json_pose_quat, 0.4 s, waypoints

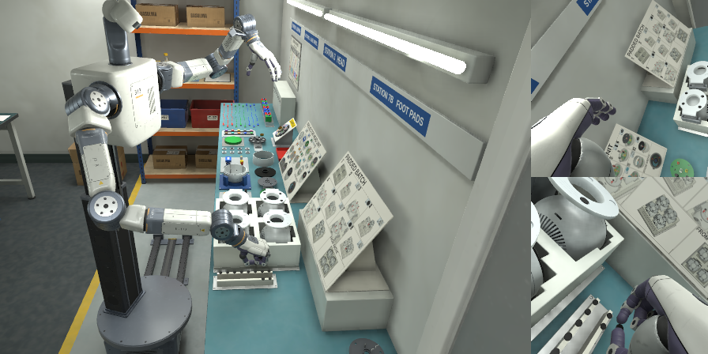R 626 -245 93, 5 2 -100, 87 49 6, 0, tips 18 34 106, 19 56 108, 6 43 70, -10 41 62, -21 40 56. L 470 343 572, 0 0 -100, -93 38 0, 96, tips 15 21 118, 21 -114 119, 4 -115 121, -13 -115 117, -28 -113 96. Base. Camera 858 -1173 929, -20 86 -47, 97 24 4
{"right": {"position": [0.626, -0.245, 0.093], "rotation": [0.017, 0.505, 0.862, 0.023], "gripper": 0.000, "thumb": [0.018, 0.034, 0.106], "index": [0.019, 0.056, 0.108], "middle": [0.006, 0.043, 0.070], "ring": [-0.010, 0.041, 0.062], "little": [-0.021, 0.040, 0.056]}, "left": {"position": [0.470, 0.343, 0.572], "rotation": [0.002, 0.559, -0.829, 0.001], "gripper": 0.096, "thumb": [0.015, 0.021, 0.118], "index": [0.021, -0.114, 0.119], "middle": [0.004, -0.115, 0.121], "ring": [-0.013, -0.115, 0.117], "little": [-0.028, -0.113, 0.096]}, "base": [0.000, 0.000, 0.000]}

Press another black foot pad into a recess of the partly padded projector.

{"right": {"position": [0.633, -0.218, 0.180], "rotation": [0.015, 0.505, 0.863, 0.023], "thumb": [0.018, 0.036, 0.105], "index": [0.019, 0.055, 0.107], "middle": [0.006, 0.043, 0.071], "ring": [-0.010, 0.040, 0.062]}, "left": {"index": [0.021, -0.115, 0.118], "middle": [0.004, -0.116, 0.120]}}
